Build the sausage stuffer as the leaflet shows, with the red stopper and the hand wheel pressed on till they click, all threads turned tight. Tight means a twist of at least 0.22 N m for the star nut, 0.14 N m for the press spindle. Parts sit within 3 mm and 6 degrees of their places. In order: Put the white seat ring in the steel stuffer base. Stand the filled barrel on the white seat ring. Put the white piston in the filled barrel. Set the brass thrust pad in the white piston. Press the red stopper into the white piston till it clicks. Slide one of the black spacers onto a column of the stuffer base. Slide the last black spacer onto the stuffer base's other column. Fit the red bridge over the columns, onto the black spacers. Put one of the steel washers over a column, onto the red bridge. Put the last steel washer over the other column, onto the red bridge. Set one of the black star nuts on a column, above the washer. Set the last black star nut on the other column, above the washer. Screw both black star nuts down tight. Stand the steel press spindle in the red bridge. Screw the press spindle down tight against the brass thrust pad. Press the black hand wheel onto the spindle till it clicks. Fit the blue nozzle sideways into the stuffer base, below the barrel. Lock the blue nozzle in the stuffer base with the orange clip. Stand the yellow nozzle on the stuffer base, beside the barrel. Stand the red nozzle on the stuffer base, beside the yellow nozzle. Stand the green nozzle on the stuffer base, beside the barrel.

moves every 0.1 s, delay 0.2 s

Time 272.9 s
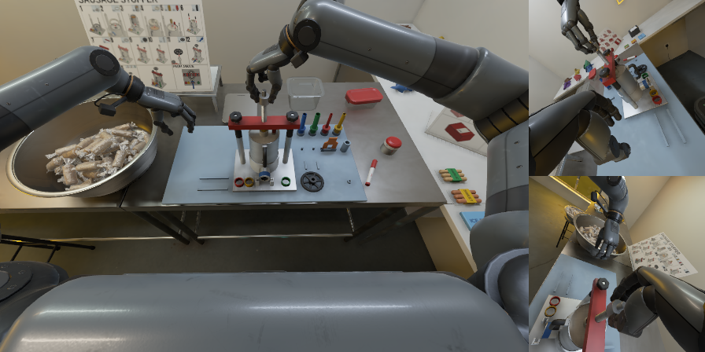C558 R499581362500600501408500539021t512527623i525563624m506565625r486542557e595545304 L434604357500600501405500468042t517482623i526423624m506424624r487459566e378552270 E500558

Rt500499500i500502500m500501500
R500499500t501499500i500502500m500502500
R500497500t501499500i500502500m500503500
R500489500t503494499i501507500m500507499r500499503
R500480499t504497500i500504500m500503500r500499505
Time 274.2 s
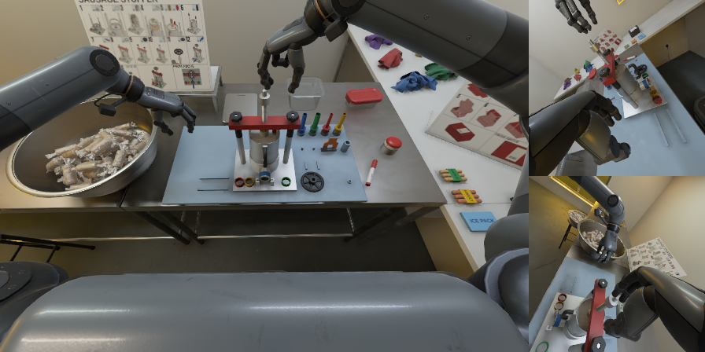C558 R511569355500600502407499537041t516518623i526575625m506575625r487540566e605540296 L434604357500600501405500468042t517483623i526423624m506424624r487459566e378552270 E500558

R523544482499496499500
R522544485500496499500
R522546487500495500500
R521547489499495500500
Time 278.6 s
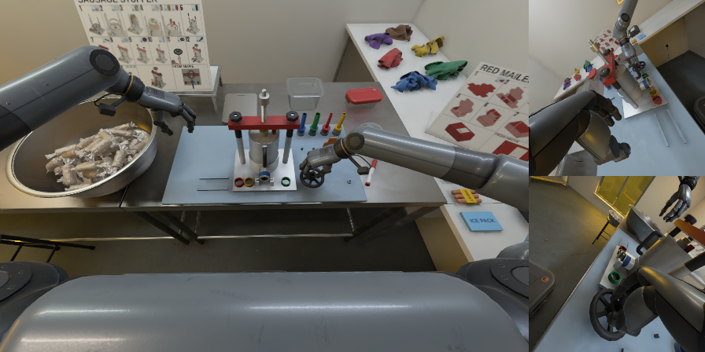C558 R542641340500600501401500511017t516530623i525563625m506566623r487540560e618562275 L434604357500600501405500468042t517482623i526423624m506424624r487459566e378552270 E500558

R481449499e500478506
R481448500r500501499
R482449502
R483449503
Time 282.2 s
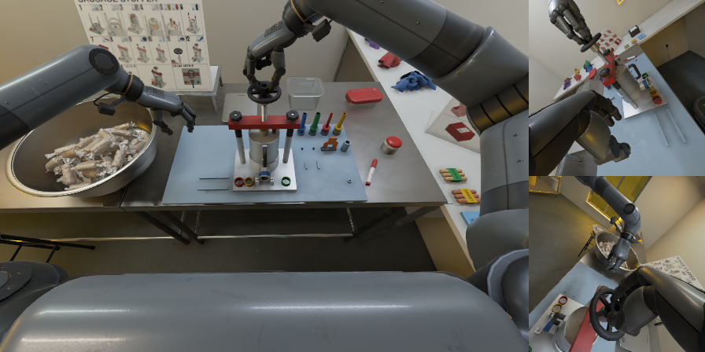C558 R500573363498600501401498511017t517530623i525563625m506565623r486543556e591543306 L434603357500600501405500468042t517483623i526423624m506424624r487459566e378552270 E500558

R500501500t505535484i498478492m500484493
R500504500t505538482i498477491m500483492
R500507500t505540481i498475490m500482492
R500509500500500500500
R500512500t506540480
R500514501
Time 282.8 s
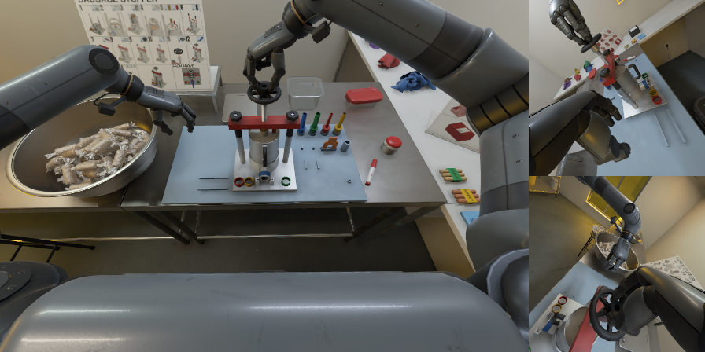C558 R499573363497600502401497511017t517530623i525562625m506564623r486543556e592544306 L434603357500600501405500468042t517483623i526423624m506424624r487459566e378552270 E500558

R500515501t506541479i498477490
R500516501
R500517501
hold
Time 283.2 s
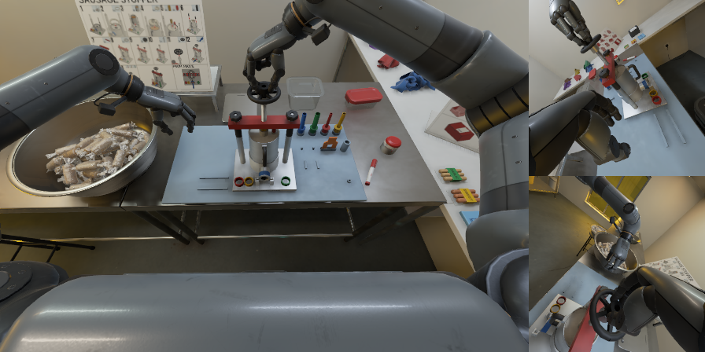C558 R499573364497600503401496511016t517530623i525562625m506564623r486543556e592545307 L434603358500600501405500468042t517483623i526423624m506424624r487459566e378552271 E500558

hold
R500518502
hold
hold
hold
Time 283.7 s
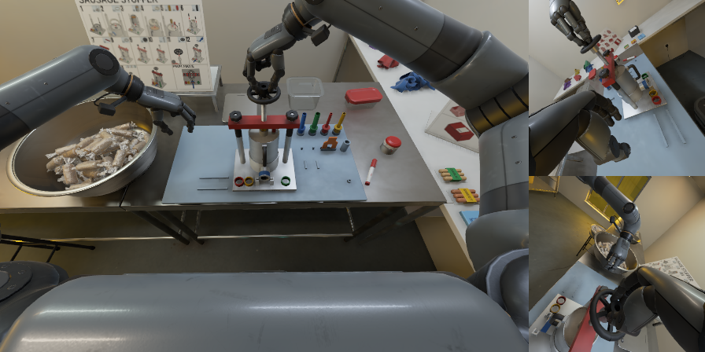C558 R499573364497600503401496511016t516530623i525562625m506564623r486543556e591545307 L434603358500600501405500468042t517483623i526423624m506424624r487459566e378552271 E500558

R500509502t504532487i499482494m500487495
R500501501t501511497i499494498m500495498
R500500501t500499500i500501500m500500499
R500500501t500499500m500501500
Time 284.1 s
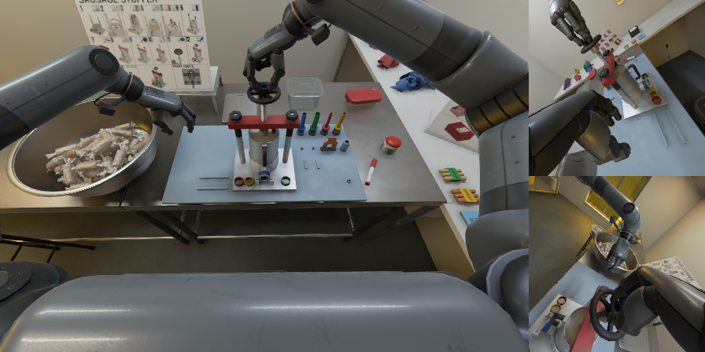C558 R499573363497600502401497511017t516529623i525562625m506565623r486543556e591544306 L434603357500600501405500468042t517483623i526423624m506424624r487459566e378552270 E500558

Rt500499500i500502500m500502500
R500498500
R500490501t500497500i500504500m500504500
R502481503t500494500i501508500m500507501r500498504
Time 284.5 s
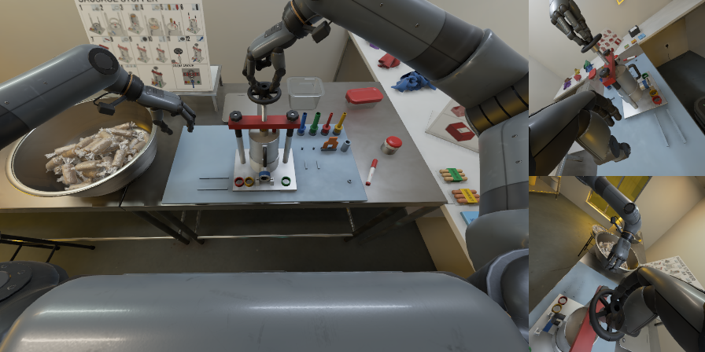C558 R499573363498600501401498511022t517527623i525565625m506567623r486543556e591544306 L434603357500600501405500468042t517483623i526423624m506424624r487459566e378552270 E500558

R510480511501501500500i501506499m500506501r500497506
R519486521503502499500t500498500i500503500m500502501r500498507
R527497529503502499500m500498500r500499506e501495499
R531509533503502499500m500498500r500500504
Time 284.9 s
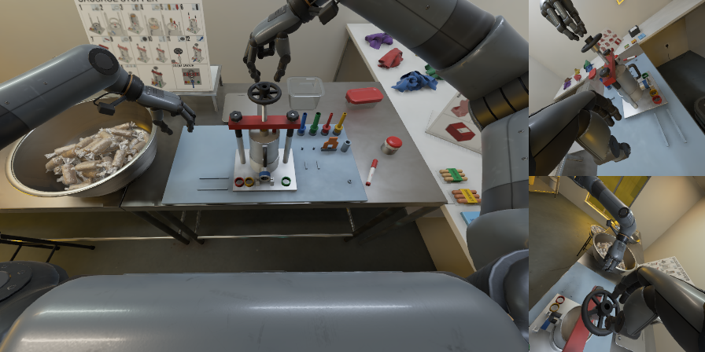C558 R504566368498600504401498512034t517522623i526571625m506573624r487540562e591541306 L434603357500600501405500468042t517483623i526423624m506424624r487459566e378552270 E500558

R531523532504502499500r500500503
R528534528504502499500
R525540523504502499500
R522543519504502498500
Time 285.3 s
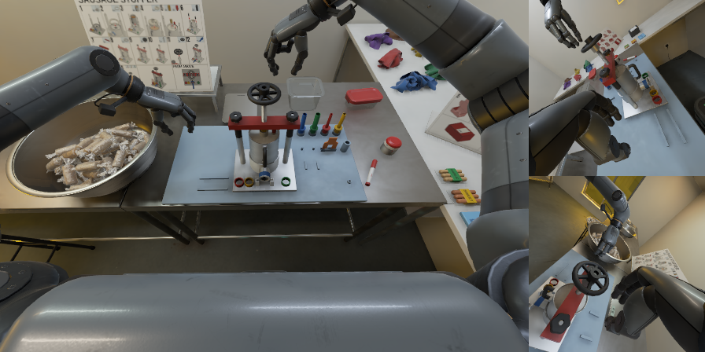C558 R516575381500600508401499515032t517522623i526571625m506571624r487540566e592545306 L434604357500600501405500468042t517483623i526423624m506424624r487459566e378552270 E500558

R521544518505502498500e504515497
R520545519504502499500e502515497
R521544520504502499500
R520544520504502498500
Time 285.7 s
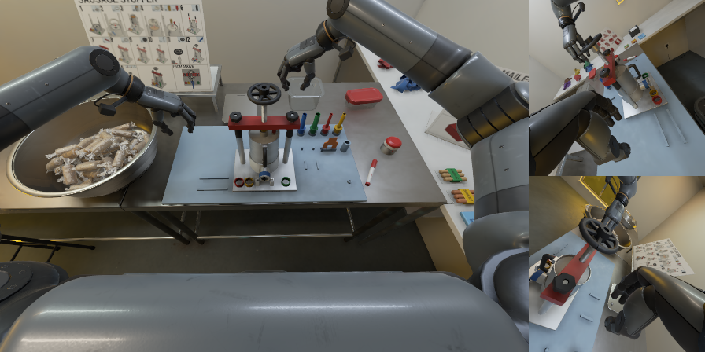C558 R526593390502599514402500518032t517522623i526571625m506571624r487540567e593552305 L434604357500600501405500468042t517483623i526423624m506424624r487459566e378552270 E500558

R520543521504503498500
R521542521504503499500
R520541521504502499500
R518538520504502498500
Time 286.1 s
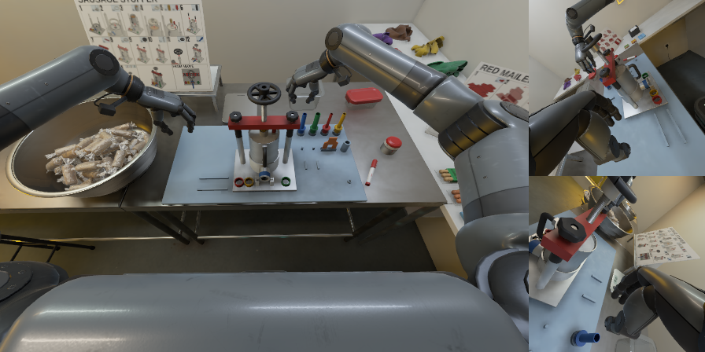C558 R533610398505598518402501521032t517522623i526571625m506571624r487540567e591557305 L434604357500600501405500468042t517483623i526423624m506424624r487459566e378552270 E500558

R514531515
R509522509503501499500
R504511504
hold
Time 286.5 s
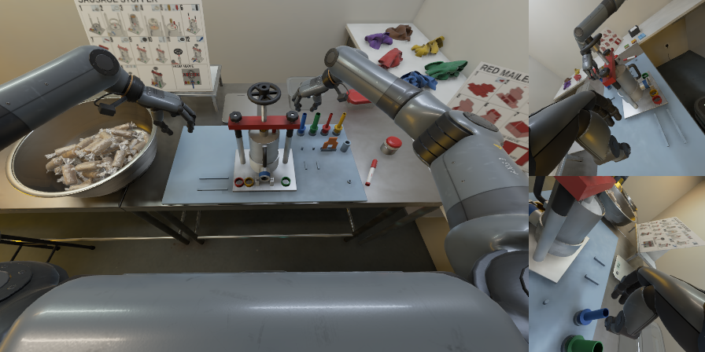C558 R541626405507597523403502523032t517522623i526571625m506571624r487540567e584565307 L434604357500600501405500468042t517483623i526423624m506424624r487459566e378552269 E500558

hold
hold
R500508499e500500500
R500517498501500501500t500502500i500496499m500498500e500504499
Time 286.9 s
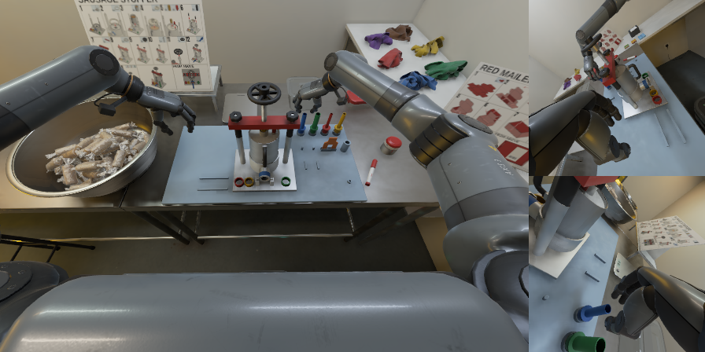C558 R541626406507597524403502524032t517522623i526571625m506571624r487540567e583565307 L434604357500600501405500468042t517483623i526423624m506424624r487459566e378552270 E500558

R500519499t500504500i499494499m500496500
R500517499
R499511499501500500500t500503500i500496500m500496500
Rt500503500i500497500m500496500
